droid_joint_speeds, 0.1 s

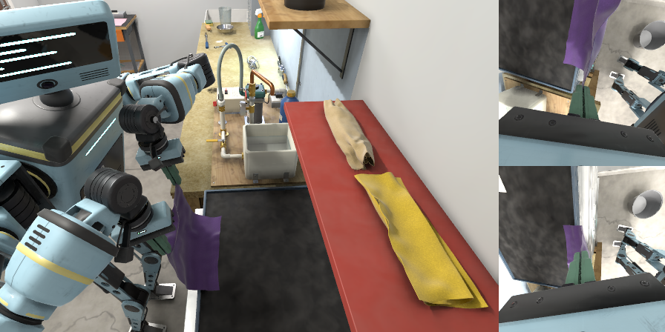R joints 108 65 -70 132 -83 97 -44, 370 -264 179, 21 8 -97, -91 -34 -23, 2. L joints 122 4 -84 110 96 -97 24, 335 -49 179, 23 4 -97, -96 -14 -23, 1. Torso joints 485. Base. Camera 590 -599 746, -6 74 -67, 100 9 0

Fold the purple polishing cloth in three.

[-0.03, -0.12, -0.03, -0.18, -0.16, -0.07, -0.07, 1.00, 0.15, 0.05, -0.20, -0.07, -0.08, 0.12, -0.15, 1.00, -0.001, 0.000, 0.000, 0.00]
